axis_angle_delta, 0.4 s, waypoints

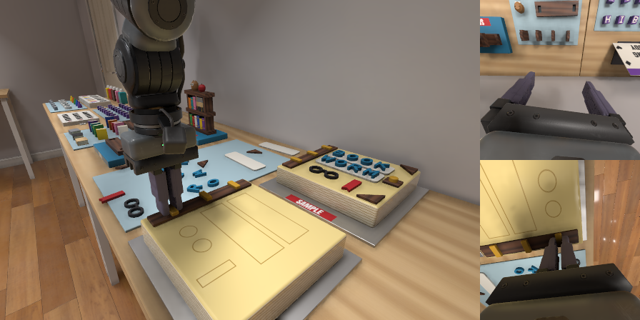R 155 -459 71, 0 0 -100, -98 -17 0, 11. L 429 405 267, 0 0 -100, 0 100 0, 94. Base. Camera 89 -811 287, 45 80 -39, 87 -50 -1

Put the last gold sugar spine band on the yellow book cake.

right position: 0.0 0.0 0.0; gripper: 2.7
base: 0.0 0.0 0.0
